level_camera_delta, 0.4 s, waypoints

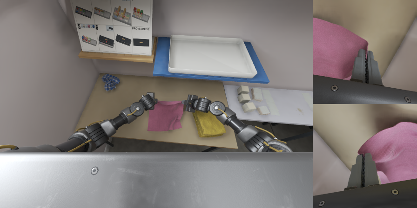R 200 746 445, -30 77 56, -18 53 -83, 3. L -27 746 464, 11 81 58, 2 -59 81, 2. Base. Head 0 60. Camera 1619, 0 87 50, 100 0 0

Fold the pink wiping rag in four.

R501514513494499497503 L502514512495501504498 B500500500
